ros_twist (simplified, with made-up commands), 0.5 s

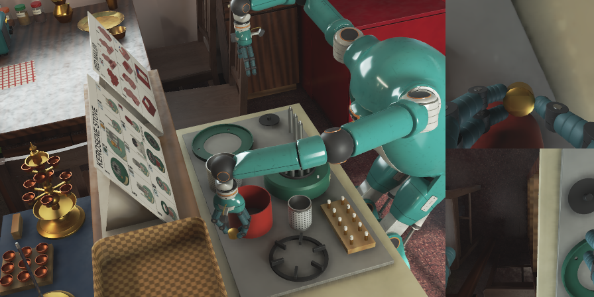R 418 -451 200, 0 0 -100, 0 100 0, 126, tips 0 -75 146, 12 74 147, -12 74 147. L 685 272 73, -1 -1 -100, 87 -49 -1, 24, tips 0 22 145, 12 -21 147, -12 -18 146. Base. Camera 892 1426 1245, -14 -79 -60, -96 26 -11

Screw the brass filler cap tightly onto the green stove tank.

right_twist: {linear: {x: 0.000, y: 0.000, z: 0.000}, angular: {x: 0.00, y: 0.00, z: 0.00}}
right_gripper: {position: 0.126}
right_thumb: {thumb_x: 0.000, thumb_y: 0.000, thumb_z: 0.000}
right_index: {index_x: 0.000, index_y: 0.000, index_z: 0.000}
right_middle: {middle_x: 0.000, middle_y: 0.000, middle_z: 0.000}
left_twist: {linear: {x: -0.084, y: -0.048, z: 0.191}, angular: {x: 0.00, y: 0.01, z: 0.32}}
left_gripper: {position: 0.009}
left_thumb: {thumb_x: 0.000, thumb_y: -0.006, thumb_z: -0.002}
left_index: {index_x: 0.000, index_y: 0.003, index_z: -0.001}
left_middle: {middle_x: 0.000, middle_y: 0.004, middle_z: -0.002}
cmd_vel: {linear: {x: 0.000, y: 0.000}, angular: {z: 0.000}}
